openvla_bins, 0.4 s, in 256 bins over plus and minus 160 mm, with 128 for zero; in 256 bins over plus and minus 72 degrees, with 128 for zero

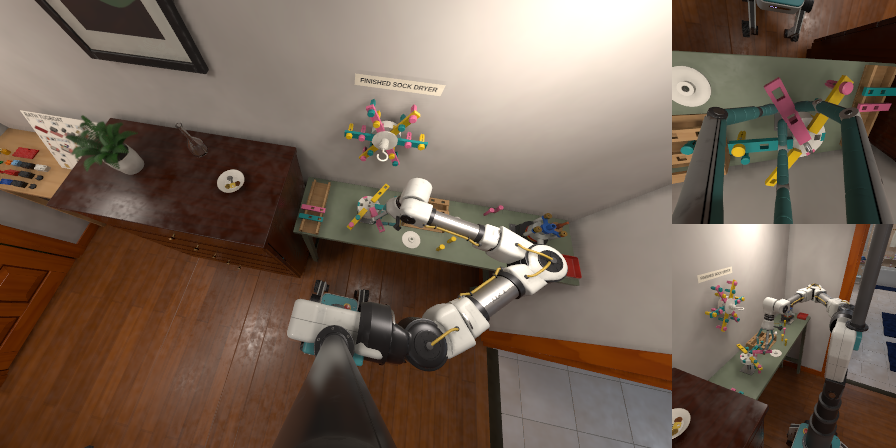R 192 -15 981, -22 28 93, -76 -65 2, 24, tips 0 -17 198, 20 13 200, -13 5 197. Base. Camera 1855, 0 -36 -93

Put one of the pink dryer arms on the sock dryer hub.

128 130 132 129 128 129 13 128 126 129 130 130 129 126 130 129 128 128 128
